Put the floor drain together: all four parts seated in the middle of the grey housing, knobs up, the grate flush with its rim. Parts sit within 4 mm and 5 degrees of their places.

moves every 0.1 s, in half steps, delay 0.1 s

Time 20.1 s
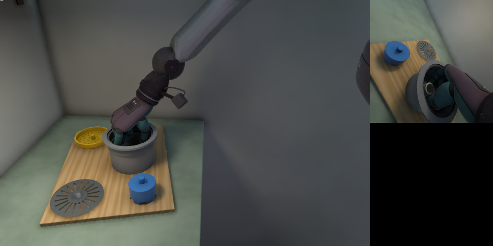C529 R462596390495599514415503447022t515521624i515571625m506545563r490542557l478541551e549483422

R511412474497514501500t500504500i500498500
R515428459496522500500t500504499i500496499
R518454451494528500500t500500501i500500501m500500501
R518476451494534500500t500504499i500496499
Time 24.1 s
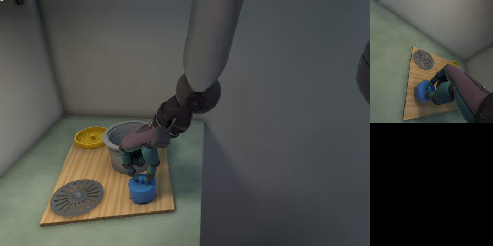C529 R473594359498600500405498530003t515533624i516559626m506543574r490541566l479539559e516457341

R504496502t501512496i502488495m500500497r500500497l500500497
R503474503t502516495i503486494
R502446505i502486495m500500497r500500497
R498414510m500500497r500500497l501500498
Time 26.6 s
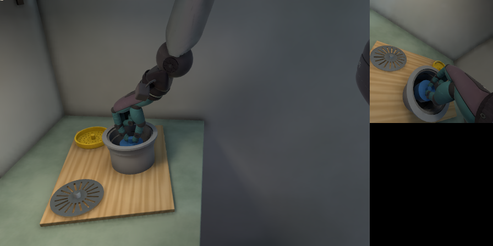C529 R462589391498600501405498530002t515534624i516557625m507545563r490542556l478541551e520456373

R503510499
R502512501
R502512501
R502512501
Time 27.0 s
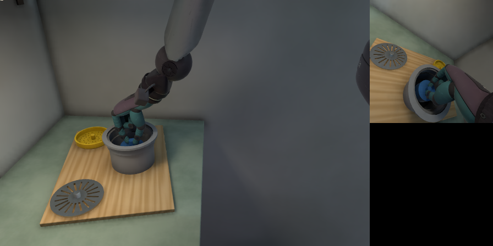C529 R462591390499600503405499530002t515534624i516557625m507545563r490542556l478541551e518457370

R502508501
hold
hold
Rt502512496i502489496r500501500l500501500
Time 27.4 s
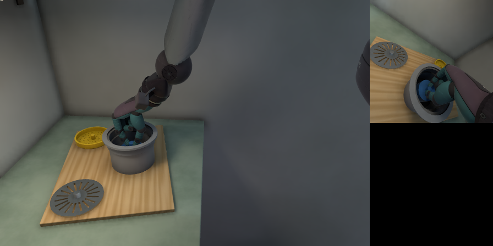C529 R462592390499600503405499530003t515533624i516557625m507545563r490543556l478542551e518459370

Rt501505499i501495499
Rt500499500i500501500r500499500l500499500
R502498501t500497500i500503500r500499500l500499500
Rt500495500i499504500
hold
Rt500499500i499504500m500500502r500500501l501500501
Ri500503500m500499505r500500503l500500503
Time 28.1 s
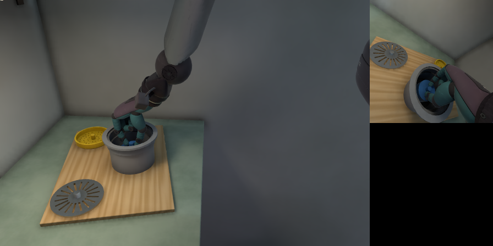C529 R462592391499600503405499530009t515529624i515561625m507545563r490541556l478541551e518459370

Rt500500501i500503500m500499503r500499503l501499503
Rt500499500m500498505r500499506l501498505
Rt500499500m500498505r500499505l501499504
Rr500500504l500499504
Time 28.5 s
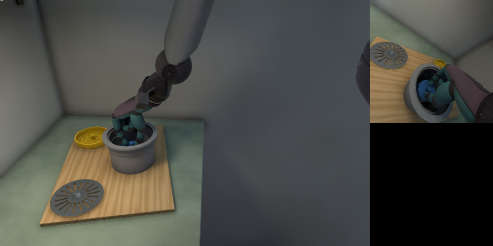C529 R462592391499600503405499530010t515529624i515565625m507543568r490540562l479539556e518459370

R502496501m500500502r500500502l500500502
R499476502m500500502r500500502l500500502
R496452505t500499500i500501500r500500502
R483432515m500501502
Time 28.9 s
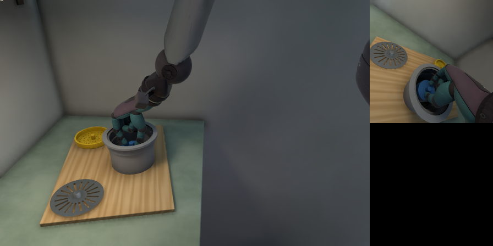C529 R462592391500600503405499530010t515529624i515565626m507542571r490540565l478539559e518458370

R467428527
R444446546
R425468560m499501501
R413492568497500501500
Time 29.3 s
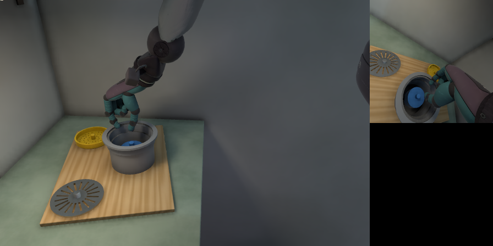C529 R455580396499600503405499530012t515528624i515566626m507543573r490540566l478539560e523452374

R407506572
R409520573
R413536568497500501500
R426554558
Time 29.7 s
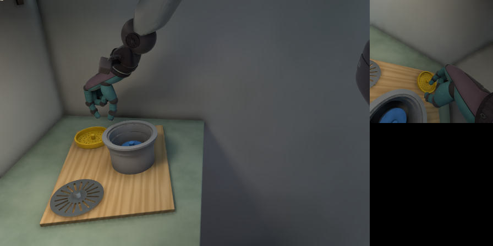C529 R439582408499600501405499530012t515528624i516566626m506543574r490540566l478539560e521465386

R441570547
R463572532
R480564516
R493542506
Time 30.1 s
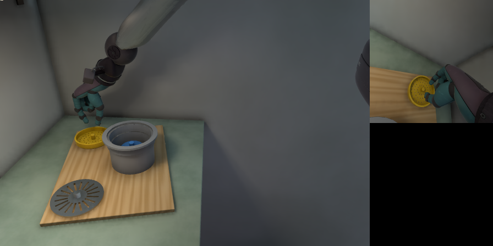C529 R429593416500600500405500530012t515528624i516566626m506543574r490540566l478539560e518482391

hold
R500504500501500503500
hold
R503500499
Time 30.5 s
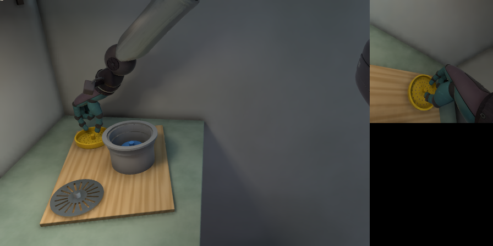C529 R428597416499600501405499530012t515528624i516566626m506543574r490540566l478539560e518485391

R503500499
hold
hold
R503500497
hold
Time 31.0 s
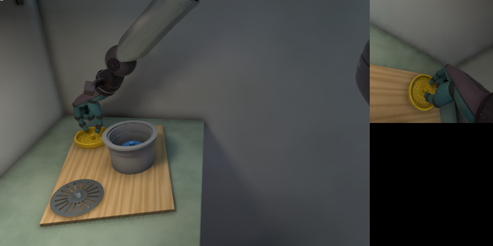C529 R428597416499600501405499530012t515528624i516566626m506543574r490540566l478539560e518485391

hold
hold
R500508500
R499518502t500503500i500496500
R500524500i500495499r500500499
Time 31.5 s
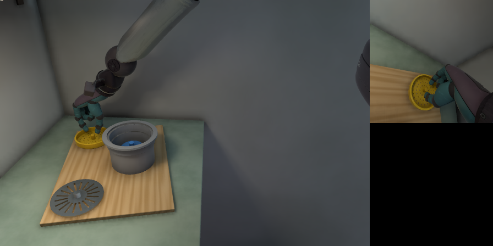C529 R428598416499600501405498530012t515528624i516566626m506543574r490540566l478539560e518487391

R502520501t500503500i500495500r500499500
R502514501t500503500i500495500r500500501
Rt500503500r500500501
R502502501t500503500i501495500
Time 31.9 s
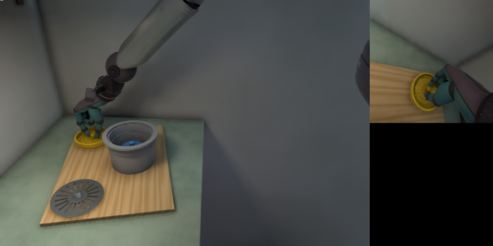C529 R428602416499600501405499530006t515531624i516561626m506543574r490540566l478539560e517489391

Rt500503500i501495500
Rt500504500i501495500
Rt500503499i500496498r500500499
R503500499t501508497i501491496m500500498r500500497l501500498
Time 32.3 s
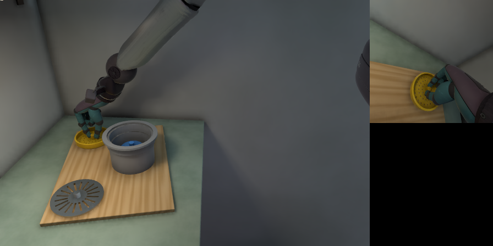C529 R428602416499600501405498530002t515533624i516557626m506543574r490540567l478539560e517490391

R503496499t501513495i502486494m501500497
R503472499t501514495i502487495r500500497l501500497
R506444496m500500497r500500497
R512412492t501513496m500500497r500500497l501500497
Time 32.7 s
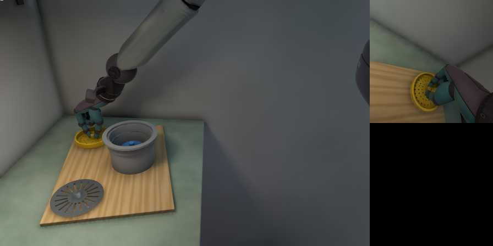C529 R428600416499600501405499530000t515535624i516556625m507544571r490540563l479539557e518486391

R524396484m500500497r500500497
R540396471
R559406457m500500497r500501497l500500498
R576432443
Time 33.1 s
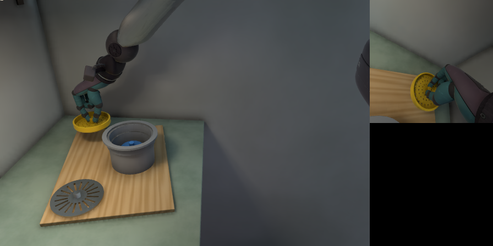C529 R431586414498600501405498530000t515534624i516556625m507544568r490540560l479539555e520472389

R588454435
R596478430t502513496m500500497r500501498l500501498
R597492428
R596502432
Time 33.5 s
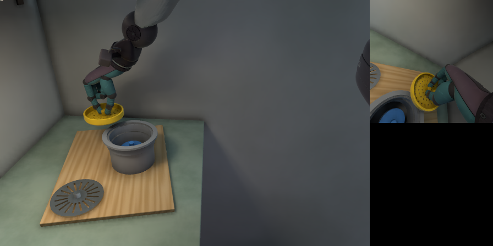C529 R447576402498600501405498530000t515535624i516556625m507544565r490541557l479540552e525452379

R586508438m500501498r499501499l500501499
R565518453
R541524469e489504474
R521520487e488510486
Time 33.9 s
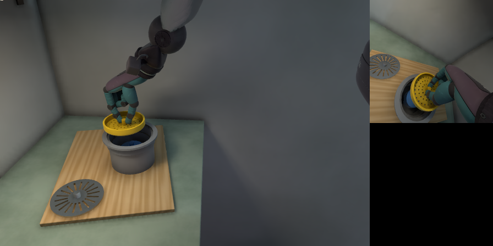C529 R460578392498600501405498530001t515535624i516556625m507545563r490542556l478541551e525448372

Re492508492
hold
hold
hold
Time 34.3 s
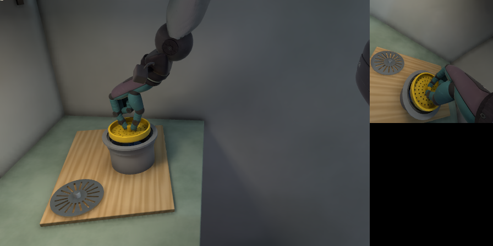C529 R462580390498600501405498530001t515535624i516556625m507545562r490542556l478541551e524449371

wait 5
R502500501
R501502503503500503500
R501506503
R502510501
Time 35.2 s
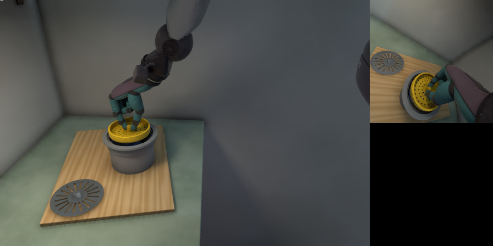C529 R462580391498600502405497530001t515535624i516556625m507545562r490542556l478541551e523449370

R503512499
R502514501
R504514502
R504512502
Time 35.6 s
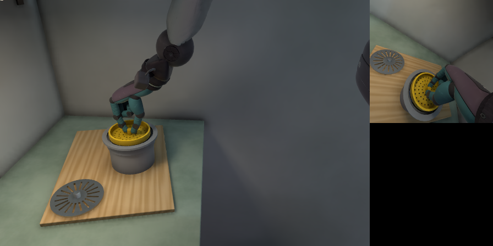C529 R462583391497600502405497530001t515535624i516556625m507545562r490542556l478541551e522451370

R504512502
R502512501
R502514501
R502514501
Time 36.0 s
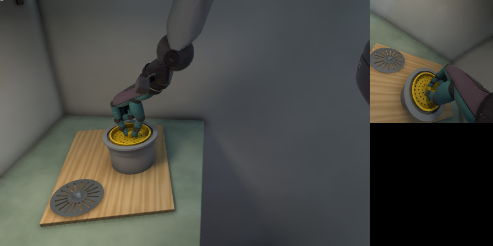C529 R462585391497600502405497530001t515534624i516556625m507545562r490542556l478541551e521453370

R503512499
R503510499
hold
hold
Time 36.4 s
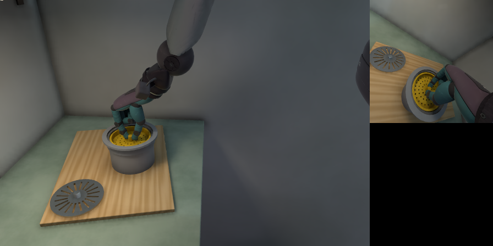C529 R462587391497600502405497530001t515535624i516556625m507545562r490542556l478541551e520455370

Ri502488496r500501500l500501500
R502500501t501506498i501494498
R502498501t500499500i500501500r500499500l500499500
Rt500497500i500502500r500499500l500499500
R502494501t500496500i499504500
R497474492t500496500i499504500
R488452482t500499500m500500501r500500501l501500501
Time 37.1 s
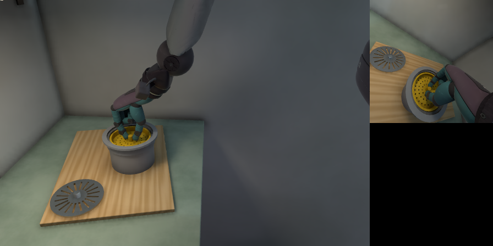C529 R462587391497600502405497530006t515531624i516559625m507545562r490541556l478541551e520454370

R469448455t500498500i499506500m500499505r500499502l501500503
R451460430m500499504r500499506l501499503
R434482408498500499500t500498501i500504500m500499507l501498506
R425500399l500500504
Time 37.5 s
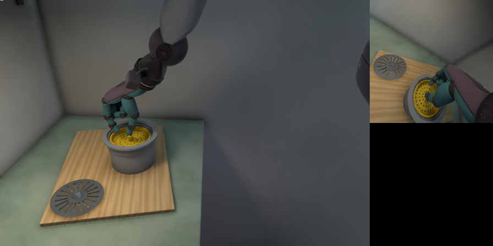C529 R456580382497600502405497530011t515529624i515565625m507544567r490540560l478540554e520450359

R426518398m499501504r500500502l500500503
R429534401498500499500m499500502r500500502l500500502
R439554412m500500502r500500502
R451572430m500500502r500500502
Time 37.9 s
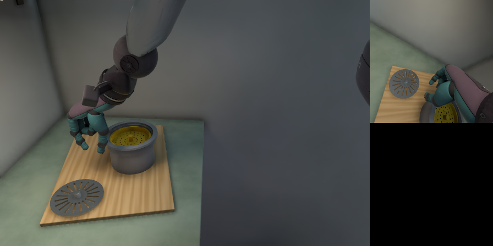C529 R443583365498600501405498530012t515528625i515566625m506544571r490540564l478539558e515459342

R469576455500500500500m500500502r500500502l501500501
R484566476m500500502
R495540491
R501518498
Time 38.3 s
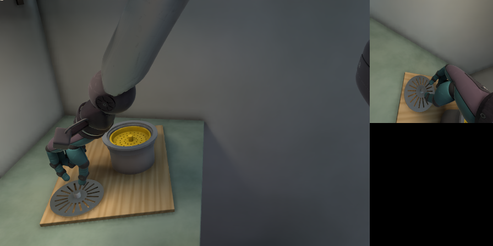C529 R437596357499600501405499530012t515528625i515567625m506543574r490540566l479539559e511471336

hold
hold
hold
R502510501
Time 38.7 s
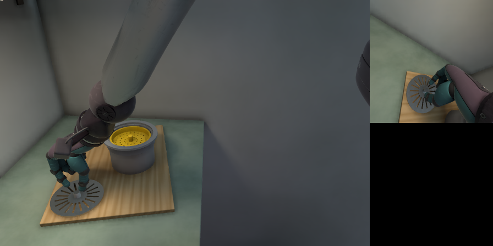C529 R437597357498600501405498530012t515528625i515566625m506544574r490540566l479539559e511472335

R501520503t501502500
R503526503t501507499i500495499m500500499
R503522503t500506500i500495500m499500500
R504516502t500505500m500500501
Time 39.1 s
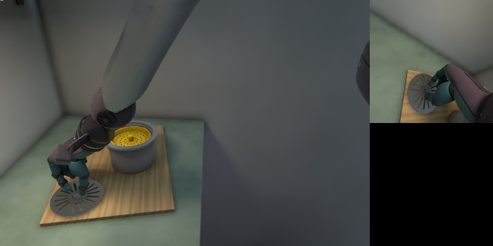C529 R437600357499600501405498530007t515532624i515564625m506543574r490540566l479539559e510474336

R502510501t500504500i500497500m500500501
Rt500499500i500495500
hold
Ri500496500
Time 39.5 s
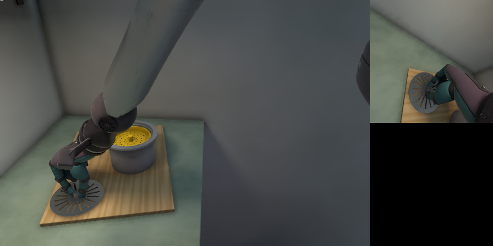C529 R437602357498600500405498530003t515533625i516559626m506543575r490540566l479539559e509476336

Rt500503499i500499499
Rt501510498i501494498m500500498r500500499l500500499
R504496502t501516495i502488495m500500497r500500497l500500497
R504474502t502519494i503484494m500500497
R503444503m500500497r500500497l501500497
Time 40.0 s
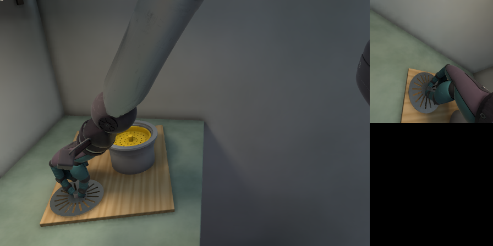C529 R437602357499600500405499530001t515535624i516558625m506544572r490540564l479539558e509476336

R506408507t502517494i503484494m500500497r500500497l501501498
R514388514m500500497l501501498
R523390529m500500497r500500497l500500498
R532404544
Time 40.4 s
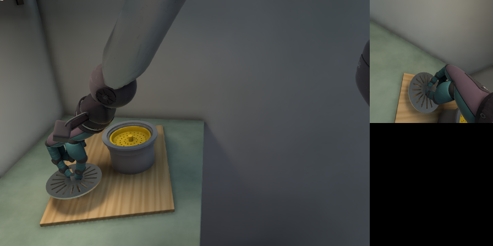C529 R439585359498600501405498530000t515535624i517558625m506544568r490540560l479540555e514461338

R547436563i502483493m500500497r500501497l500500498
R558464578
R571488590m500500497l500501498
R573496595
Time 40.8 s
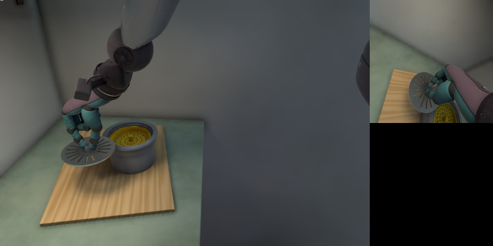C529 R447577371498600501405498530001t515535624i516558625m506544565r490541557l479540552e519451350

R574500594m500501498r499501499l500501499
R569502589
R558506574
R542508554t503516494m500500499r500501499l500501499
